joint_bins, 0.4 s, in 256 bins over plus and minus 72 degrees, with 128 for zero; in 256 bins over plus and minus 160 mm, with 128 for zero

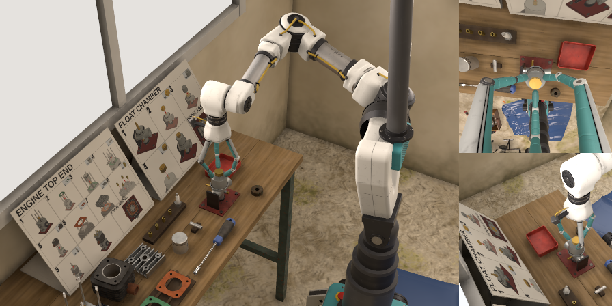R joints 112 25 -99 113 102 -83 -151, 524 13 131, -1 0 -100, -52 -85 0, 38, tips 0 -26 199, 22 13 200, -22 12 199. Torso joints 265. Camera -106 1427 1544, 29 -70 -65, -93 -38 -1

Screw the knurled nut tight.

128 127 128 128 128 128 131 35 128 136 128 124 126 128 132 126 128 128
